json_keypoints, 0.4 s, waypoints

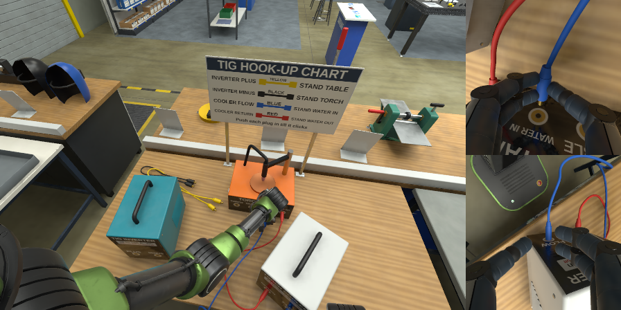R 171 -190 189, 7 37 -93, 42 83 36, 27, tips 0 -22 145, 12 22 146, -12 21 147. L 558 -58 69, 14 -26 -96, 0 97 -26, 7, tips 0 13 145, 12 -12 146, -12 -12 145. Base. Camera 109 12 978, 66 11 -74, 17 -99 0
{"right": {"points": [162.0, -234.2, 300.7, 160.8, -209.6, 180.9, 180.4, -170.5, 197.9], "thumb": [0.0, -22.4, 145.4], "index": [11.5, 21.9, 146.2], "middle": [-11.5, 21.4, 146.9]}, "left": {"points": [540.9, -27.0, 183.5, 557.7, -44.7, 65.2, 557.8, -71.2, 72.4], "thumb": [0.0, 12.5, 144.8], "index": [11.5, -12.2, 145.5], "middle": [-11.5, -11.7, 144.9]}, "base": [0.0, 0.0, 0.000]}

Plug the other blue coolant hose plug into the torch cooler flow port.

{"right": {"points": [163.3, -234.0, 300.2, 161.9, -209.4, 180.4, 181.6, -170.3, 197.4], "thumb": [0.0, -22.9, 145.6], "index": [11.5, 22.0, 146.1], "middle": [-11.5, 21.3, 147.0]}, "left": {"points": [565.8, -28.8, 184.8, 584.4, -50.2, 67.8, 585.1, -69.5, 73.2], "thumb": [0.0, -18.4, 125.9], "index": [11.5, 14.7, 130.7], "middle": [-11.5, 11.4, 132.9]}, "base": [0.1, 0.0, 0.000]}
